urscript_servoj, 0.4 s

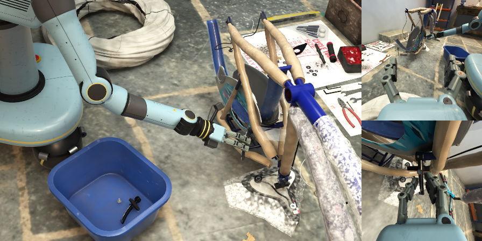R joints 40 16 51 -73 -7 -143, 702 -459 228, 86 -28 -42, 16 -65 75, 20. L joints 13 46 76 -39 77 -110, 470 354 403, 39 -92 -7, -92 -39 7, 104. Torso joints 10. Camera 96 -1492 1495, 24 67 -70, 96 -29 5
servoj([0.6933, 0.2758, 0.8967, -1.2678, -0.1139, -2.4890]) # right
rq_move(207) # right
servoj([0.2304, 0.8041, 1.3264, -0.6793, 1.3519, -1.9160]) # left
rq_move(0) # left
set_torso([0.010])

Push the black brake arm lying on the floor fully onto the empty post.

servoj([0.5580, 0.2959, 1.0965, -0.9949, -0.1299, -2.7551]) # right
rq_move(180) # right
